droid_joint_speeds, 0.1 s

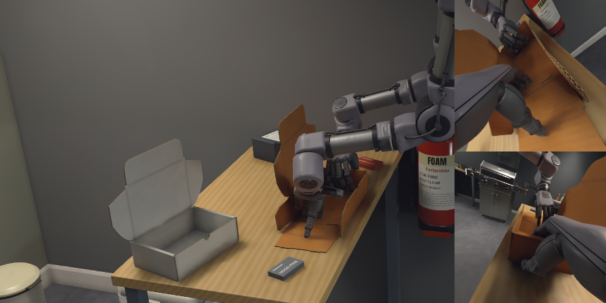R joints -4 4 80 63 -80 -77, 314 -110 874, -21 40 -89, 37 88 30, 23, tips 13 25 124, 22 62 124, 5 64 125, -12 61 121, -34 77 108. L joints 3 -6 78 34 -76 -104, 406 119 865, 19 -3 -98, 6 100 -2, 93, tips 12 7 124, 26 -104 124, 5 -99 125, -16 -100 122, -38 -96 106. Torso joints 689. Base. Camera 166 1709 1665, 26 -91 -34, -97 -23 -11

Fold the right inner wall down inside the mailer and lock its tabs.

[-0.11, -0.07, 0.44, -0.31, 0.04, -0.02, 0.60, 0.002, -0.055, 0.000, 0.001, 0.050, 0.003, 0.000, 0.036, 0.002, -0.001, 0.039, 0.000, -0.003, 0.016, 0.000, 0.02, 0.00, -0.02, 0.00, 0.01, 0.00, 0.18, 0.000, 0.000, 0.000, 0.000, 0.000, 0.000, 0.000, 0.000, 0.000, 0.000, 0.000, 0.000, 0.000, 0.000, 0.000, 0.002, 0.000, 0.000, 0.00]
